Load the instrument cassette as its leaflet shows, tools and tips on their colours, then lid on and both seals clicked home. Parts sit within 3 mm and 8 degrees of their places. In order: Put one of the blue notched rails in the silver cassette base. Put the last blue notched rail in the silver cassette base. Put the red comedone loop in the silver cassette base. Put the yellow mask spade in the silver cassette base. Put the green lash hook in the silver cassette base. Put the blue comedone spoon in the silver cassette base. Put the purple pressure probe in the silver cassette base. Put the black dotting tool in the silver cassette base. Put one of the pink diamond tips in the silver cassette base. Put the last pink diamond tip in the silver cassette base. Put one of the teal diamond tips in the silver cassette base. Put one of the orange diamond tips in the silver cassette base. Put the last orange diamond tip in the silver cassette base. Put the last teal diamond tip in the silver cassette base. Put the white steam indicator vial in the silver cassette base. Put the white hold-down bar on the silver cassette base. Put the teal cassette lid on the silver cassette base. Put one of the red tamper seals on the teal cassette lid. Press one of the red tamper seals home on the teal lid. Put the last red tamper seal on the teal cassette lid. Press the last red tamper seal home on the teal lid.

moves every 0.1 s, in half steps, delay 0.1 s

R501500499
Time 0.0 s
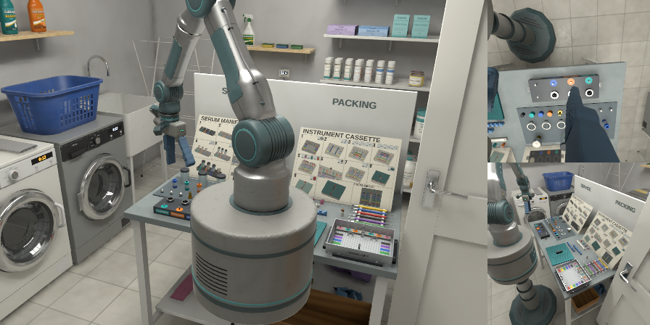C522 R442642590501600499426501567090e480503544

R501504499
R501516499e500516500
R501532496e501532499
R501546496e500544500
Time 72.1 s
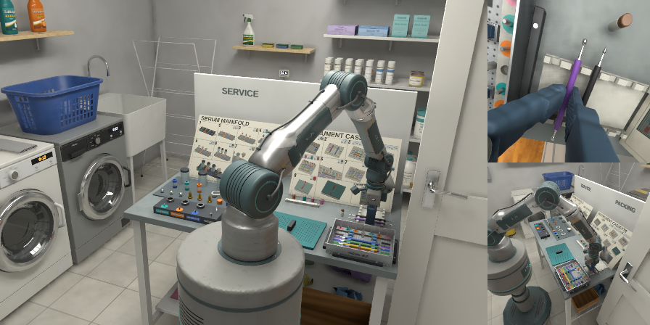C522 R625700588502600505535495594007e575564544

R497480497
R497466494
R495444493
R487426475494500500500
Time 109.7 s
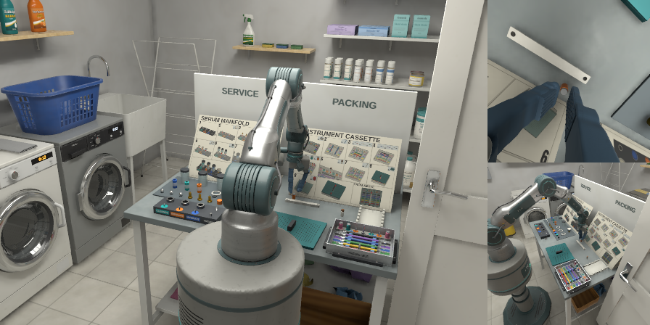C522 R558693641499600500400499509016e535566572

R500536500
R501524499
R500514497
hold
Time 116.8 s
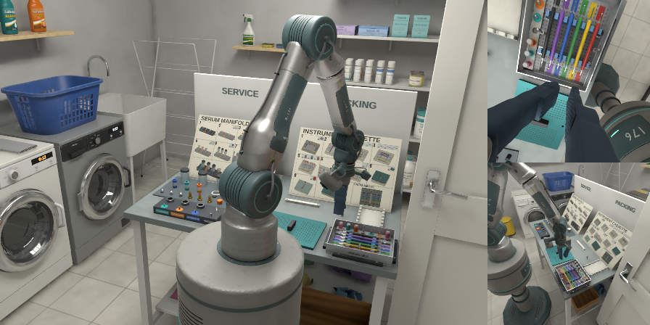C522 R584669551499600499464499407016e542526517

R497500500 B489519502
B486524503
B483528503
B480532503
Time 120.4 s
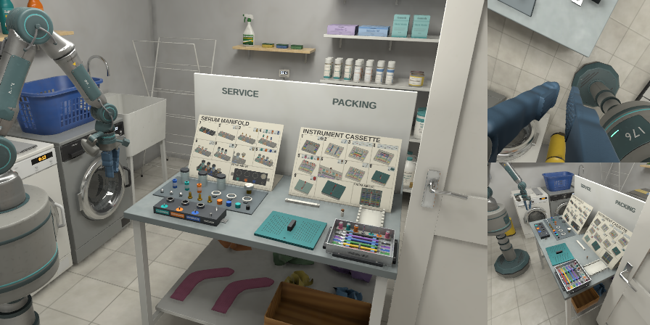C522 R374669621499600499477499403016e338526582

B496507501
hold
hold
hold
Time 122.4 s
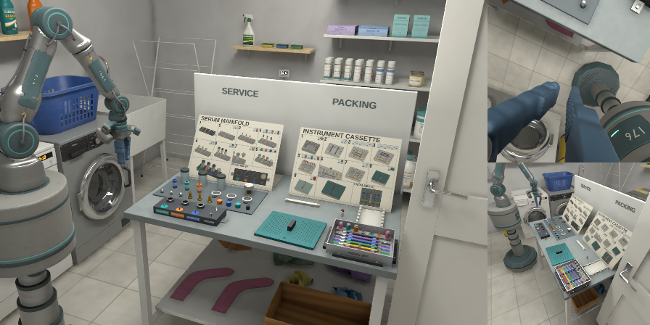C522 R378669658499600499476499403016e341526619

B548531497
B550532496
B552534496
B554536496
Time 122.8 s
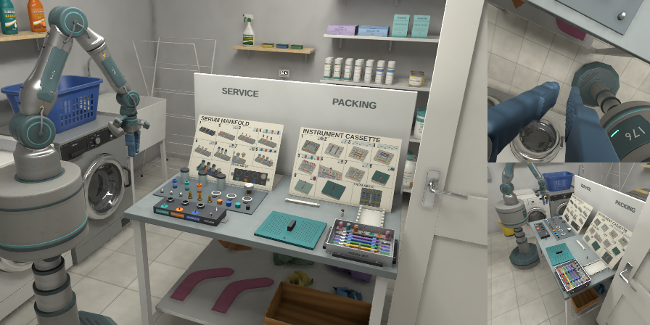C522 R383669681499600499475499403016e346526643

B556537496
B558537496
B559538496
B560540495
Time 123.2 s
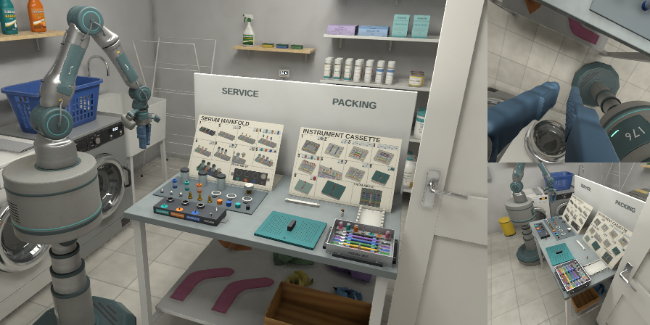C522 R390669708499600499474499404016e352526670

B562541495
B563541495
B563541496
B564542496
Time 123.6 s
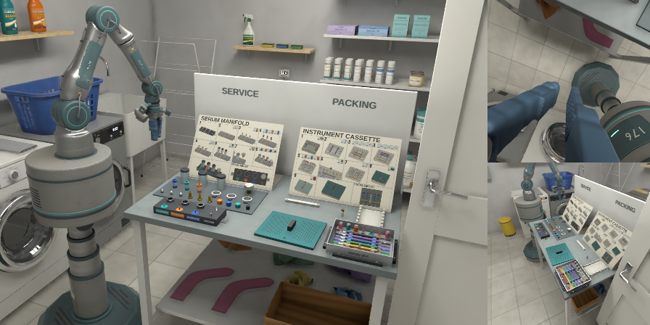C522 R398669738499600499472499404016e360526700

B565542495
B565542495
B565543495
B565543495
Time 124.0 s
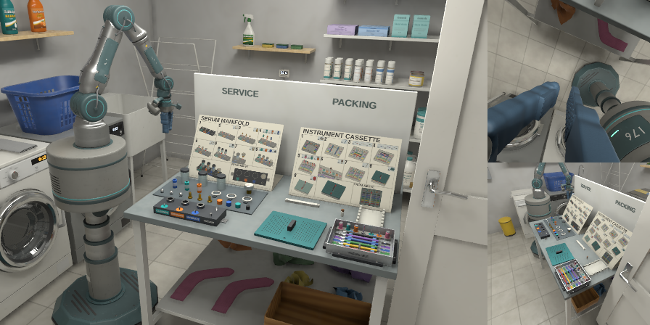C522 R406669768499600499471499404016e368526732

B564542495
B564542496
B564542496
B563541495
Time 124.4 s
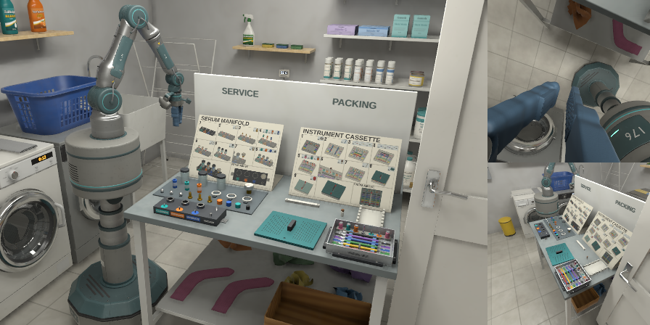C522 R415669799499600499470499405016e376526763

B562540495
B560540496
B559539496
B558538496
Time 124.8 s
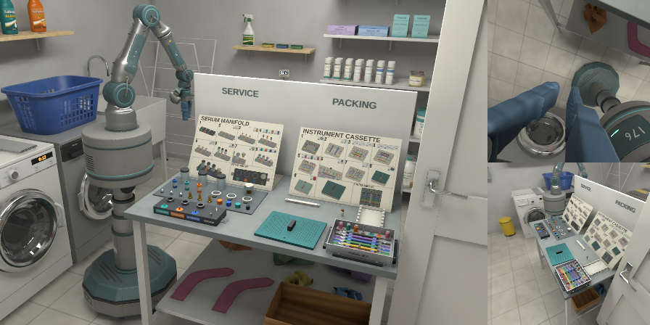C522 R424669829499600499468499405016e384526793

B557537496
B554535496
B552534496
B550533496
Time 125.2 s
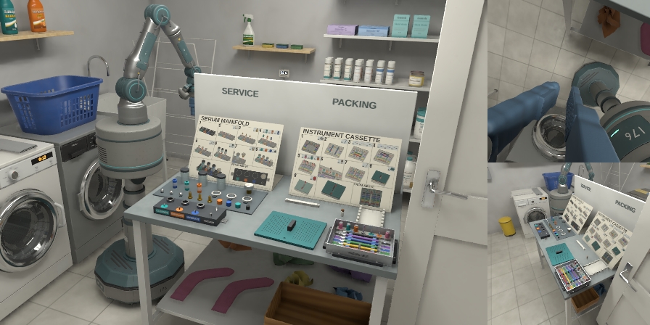C522 R433669856499600499467499406016e393526821

B549532496
B546530497
B543528497
B540527497
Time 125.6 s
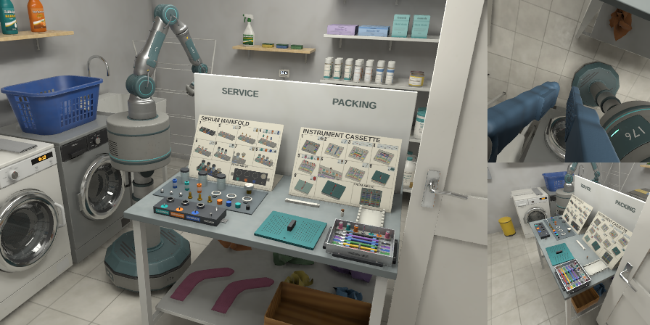C522 R440669879499600499466499406016e400526844

B538525497
B536523497
B533521498
B529519498
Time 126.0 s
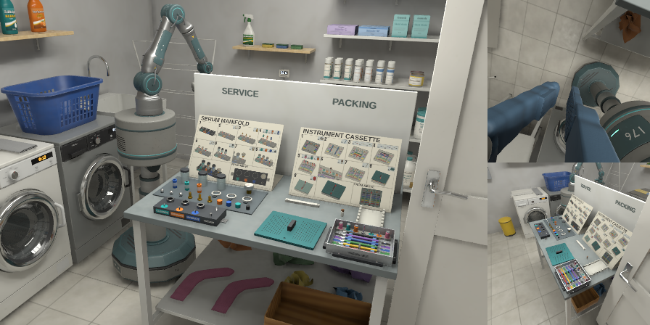C522 R447669897499600499465499406016e406526863

B526517498
B523515498
B520513499
B516511499
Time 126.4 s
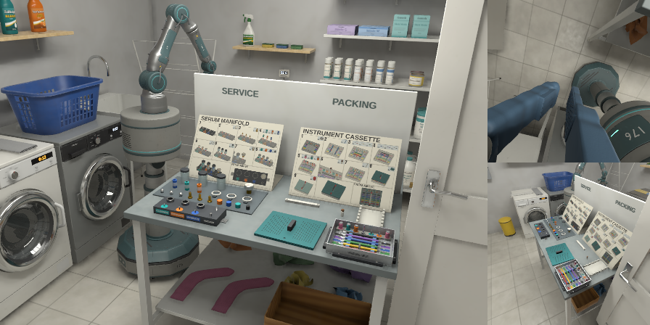C522 R451669910499600499465499406016e410526876

B513509499
B509507499
B506504499
hold
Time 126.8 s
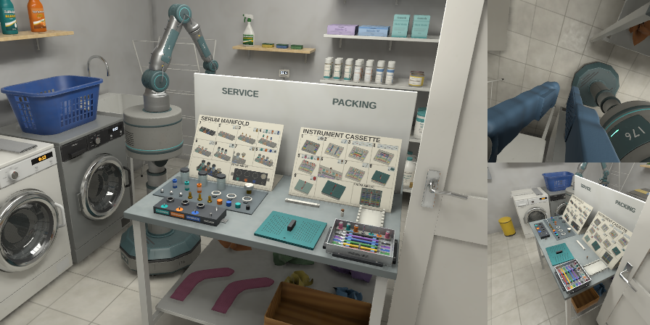C522 R453669916499600499465499406016e412526882

hold
hold
hold
hold
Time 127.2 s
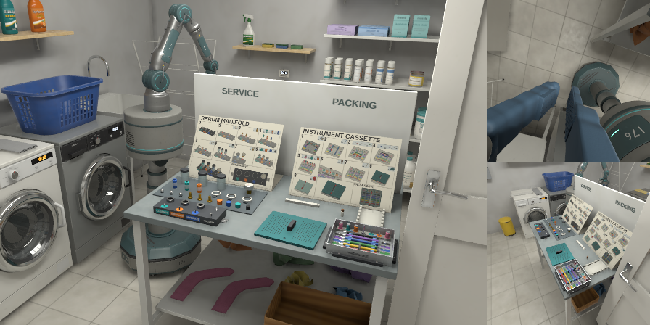C522 R453669917499600499464499407016e412526883

B502501498
B505502495
B509504490
B513507485
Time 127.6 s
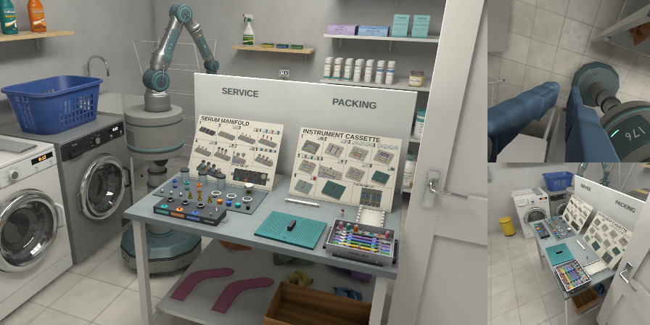C522 R455669917499600499464499407016e413526883

B518509480
B523510476
B527512472
B530514467
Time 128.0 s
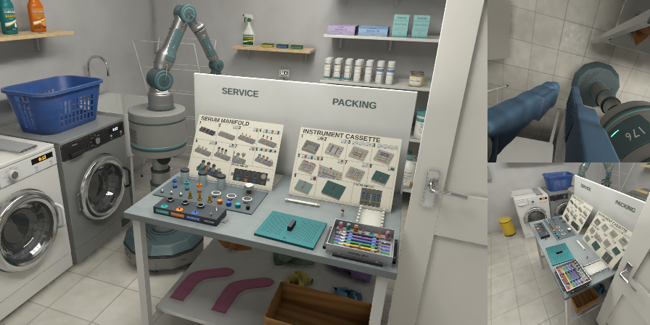C522 R463669920499600500458499409016e419526888

B534516463
B538517459
B542519455
B546520451
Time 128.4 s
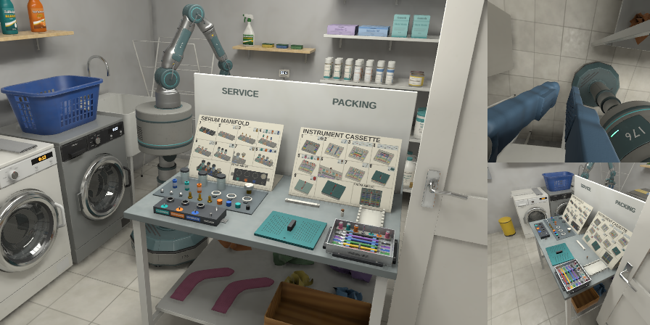C522 R478669924499600500448499415016e430526897

B549521448
B552522445
B555524442
B558525438
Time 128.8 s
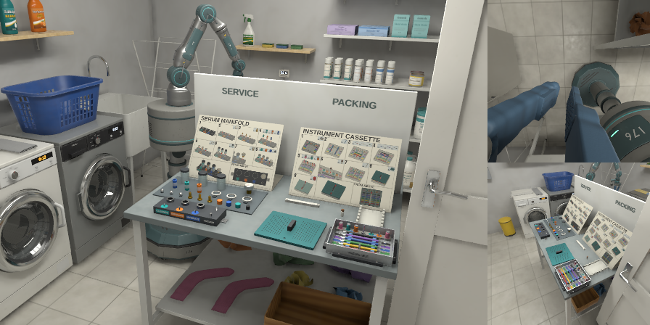C522 R500669926499600500435499424016e448526907

B560525436
B562526434
B564527432
B566528429
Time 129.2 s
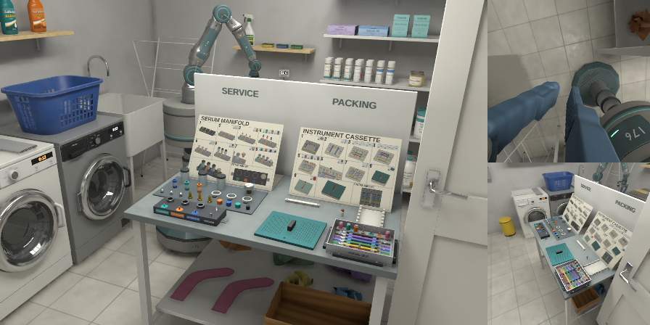C522 R527669925499600500422499438016e471526916

B568528428
B569528427
B570529426
B571529425
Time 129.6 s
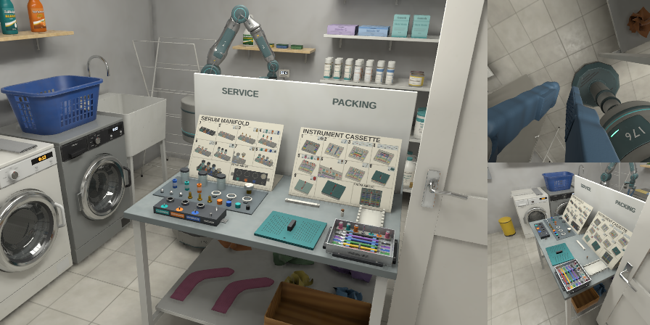C522 R556669917499600501410499456016e499526920

B571529425
B571529425
B571529425
B570529425
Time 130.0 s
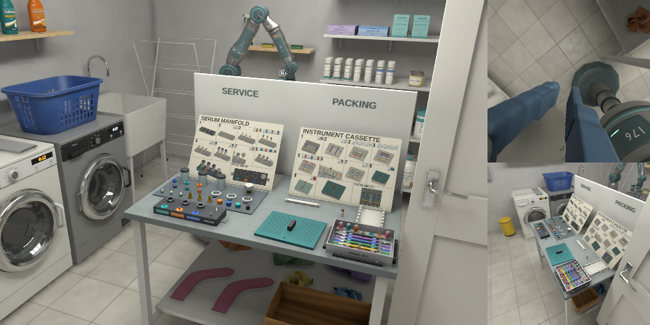C522 R583669902499600501403499477016e528526918

B569529426
B569528427
B568528429
B565527430
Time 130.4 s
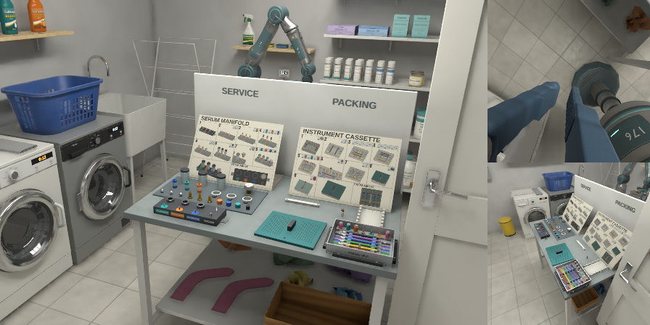C522 R606669882499600501400499499016e556526909

B563527432
B562526435
B559525437
B556524440
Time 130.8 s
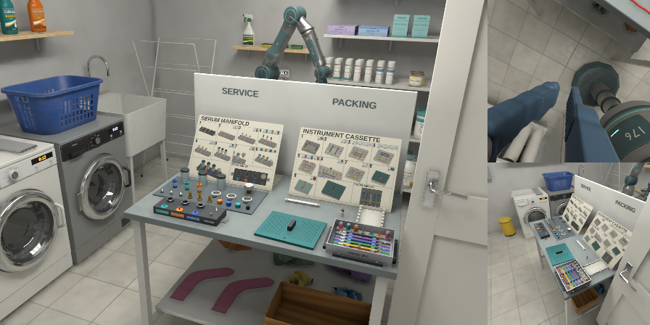C522 R623669860499600501402499519016e580526896

B554523443
B551522446
B548521449
B544519453
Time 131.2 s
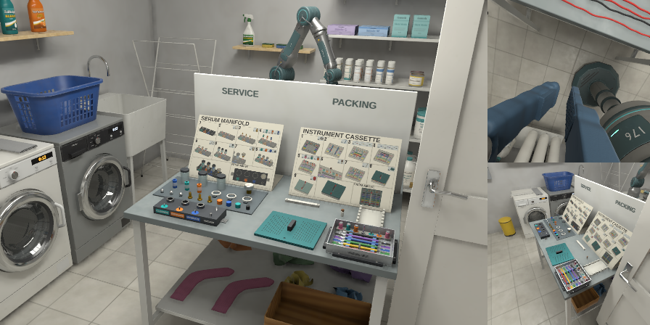C522 R633669839499600501406499535016e597526882

B540518457
B536516460
B533515464
B529513469
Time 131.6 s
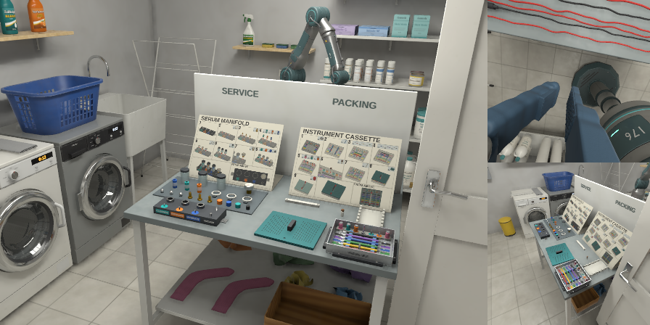C522 R639669823500600501412499547016e609526869

B525512474
B520510478
B516508482
B512505487
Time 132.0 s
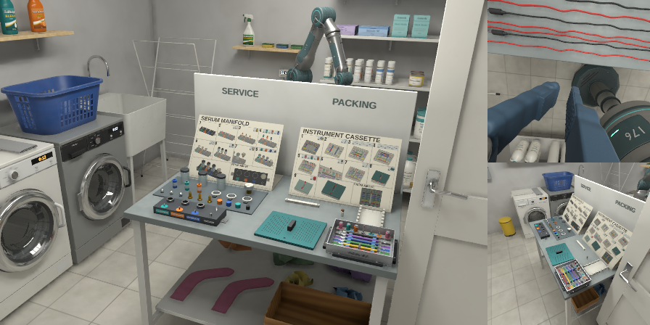C522 R641669812500600501415499553016e615526860

B508503492
hold
hold
hold
